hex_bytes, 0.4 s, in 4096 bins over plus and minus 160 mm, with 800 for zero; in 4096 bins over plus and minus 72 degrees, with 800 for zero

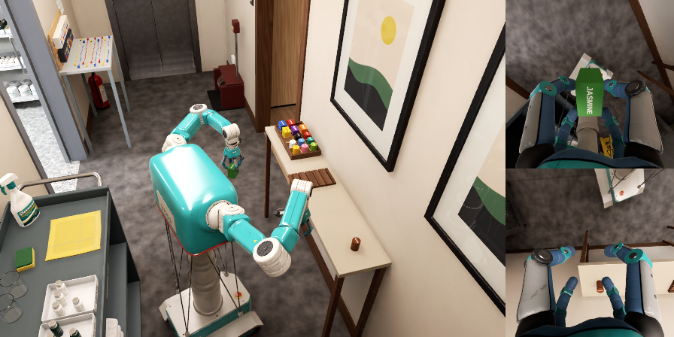R 170 1148 986, 0 100 0, 56 0 83, 59, tips 0 -36 123, 36 0 123, 0 36 123, -36 0 123. L -111 1271 1526, 1 100 -1, 93 0 36, 52, tips 0 33 123, 33 0 123, 0 -33 123, -33 0 123. Base. Camera 2276, 0 65 76, 100 1 0

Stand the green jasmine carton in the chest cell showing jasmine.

8077DA7F37FC7FE8008668008008008008008008008008008008008007F47F57F8800800800B3D80080080080080080080080080080080080095F7F1801
